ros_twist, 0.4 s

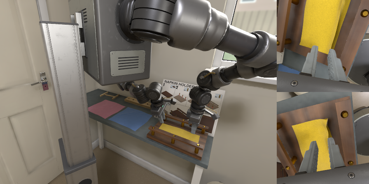R 434 -193 121, 13 5 -99, -90 -42 -14, 20. L 356 -33 121, 38 0 -93, -83 -45 -33, 20. Base. Camera -165 -554 576, 51 77 -37, 84 -54 3

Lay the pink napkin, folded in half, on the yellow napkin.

right_twist: {linear: {x: 0.001, y: 0.000, z: 0.000}, angular: {x: 0.00, y: 0.00, z: 0.00}}
right_gripper: {position: 0.020}
left_twist: {linear: {x: -0.001, y: 0.000, z: 0.000}, angular: {x: 0.00, y: 0.00, z: 0.00}}
left_gripper: {position: 0.020}
cmd_vel: {linear: {x: 0.000, y: 0.000}, angular: {z: 0.083}}
